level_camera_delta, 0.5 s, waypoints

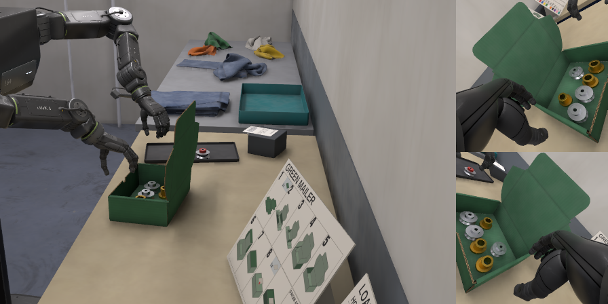R -285 612 1467, 8 100 4, 95 -9 31, 53, tips 12 6 105, 18 72 105, 3 72 106, -11 72 102, -23 72 92. L -228 613 1764, 6 100 -7, -76 10 64, 41, tips 13 -12 104, 18 -66 105, 4 -66 105, -10 -66 102, -23 -69 92. Base. Camera 787, 1 36 93, 100 -2 0

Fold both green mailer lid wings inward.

R526477466532528499479t500510500i500489500m500489500r500490500l500491500 L537476522470471511487t501490499i500507499m500506500r500506500l500506500 B500499500
